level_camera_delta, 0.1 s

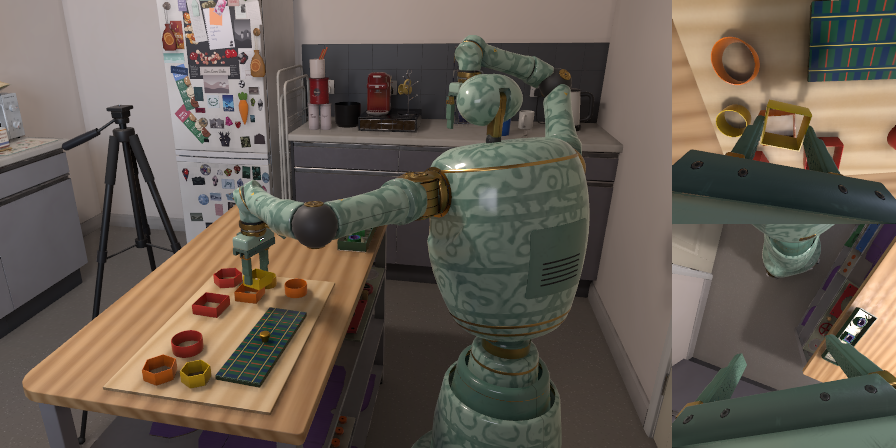R 394 302 1623, 0 100 0, -89 0 -46, 110. L -215 613 1224, -1 100 0, -52 -1 -85, 52. Base. Camera 695, -1 36 93, 100 2 0

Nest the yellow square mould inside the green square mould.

R500500501 L529499547501496499495 B500500500
